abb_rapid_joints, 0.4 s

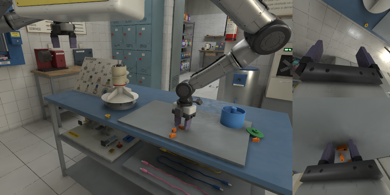R joints 43 52 -108 105 37 -52 108, 274 -277 32, 0 1 -100, -49 -87 -1, 41. L joints 1 64 -4 144 72 -109 52, 289 344 375, 0 0 -100, 0 -100 0, 94. Torso joints 508. Base. Camera -438 -314 404, 90 27 -33, 29 -96 1
T_ROB_R: MoveAbsJ [43.3,52.0,-108.5,105.4,36.7,-51.6,107.6], vmax, fine, tool0;
T_ROB_R: g_MoveTo 40.8;
T_ROB_L: MoveAbsJ [0.9,64.2,-3.9,143.8,71.9,-108.9,51.9], vmax, fine, tool0;
T_ROB_L: g_MoveTo 94.0;
Set_torso [508.5];
Set_base [0.0,0.0,0.0];

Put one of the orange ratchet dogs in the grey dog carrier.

T_ROB_R: MoveAbsJ [43.3,52.0,-108.5,105.3,36.6,-51.6,107.6], vmax, fine, tool0;
T_ROB_R: g_MoveTo 27.8;
Set_base [0.0,0.1,0.0];
